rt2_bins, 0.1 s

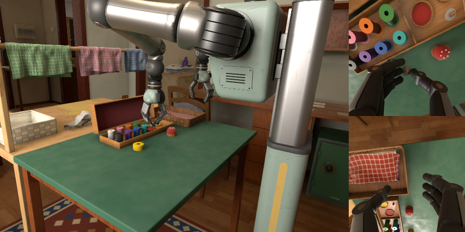R 365 -326 152, -1 0 -100, -100 9 1, 69, tips 0 -44 145, 23 43 146, 0 43 147, -23 43 146. L 420 18 87, 0 0 -100, -59 -80 0, 14, tips 0 15 144, 23 -13 146, 0 -17 147, -23 -14 146. Base. Camera -148 809 389, 49 -83 -27, -85 -52 4

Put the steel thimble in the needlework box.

0 128 128 128 128 128 128 114 128 128 128 128 128 128 128 128 128 128 128 128 130 113 128 128 128 128 255 128 128 128 128 128 128 128 128 128 128 128 128 128 128 128
